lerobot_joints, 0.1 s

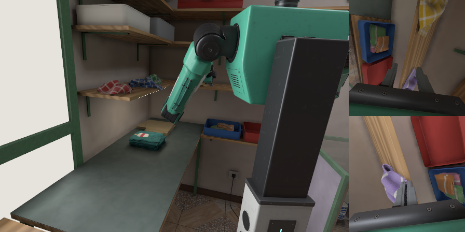R joints 57 37 -71 112 4 -101 0, 661 -226 1212, 75 -43 -50, -42 28 -87, 3. L joints 29 18 -26 116 23 -72 -71, 663 100 1255, 77 -39 -50, 50 -12 86, 43. Torso joints 896. Base. Camera -681 382 1387, 96 -3 -28, -1 -100 5
{"right_j1.pos": 56.5, "right_j2.pos": 36.6, "right_j3.pos": -70.7, "right_j4.pos": 111.8, "right_j5.pos": 3.7, "right_j6.pos": -101.3, "right_j7.pos": -0.3, "right_grip.pos": 3, "left_j1.pos": 29.5, "left_j2.pos": 18.2, "left_j3.pos": -25.7, "left_j4.pos": 116.0, "left_j5.pos": 23.1, "left_j6.pos": -72.3, "left_j7.pos": -71.2, "left_grip.pos": 39, "t1.pos": 895.5, "forward.pos": 0.0, "left.pos": 0.0, "turn_left.pos": 0.0}

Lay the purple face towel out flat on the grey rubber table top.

{"right_j1.pos": 56.5, "right_j2.pos": 37.1, "right_j3.pos": -70.7, "right_j4.pos": 112.4, "right_j5.pos": 3.9, "right_j6.pos": -101.1, "right_j7.pos": -0.6, "right_grip.pos": 3, "left_j1.pos": 29.5, "left_j2.pos": 18.2, "left_j3.pos": -25.7, "left_j4.pos": 116.0, "left_j5.pos": 23.1, "left_j6.pos": -72.3, "left_j7.pos": -71.2, "left_grip.pos": 39, "t1.pos": 895.6, "forward.pos": -0.1, "left.pos": 0.1, "turn_left.pos": 0.0}
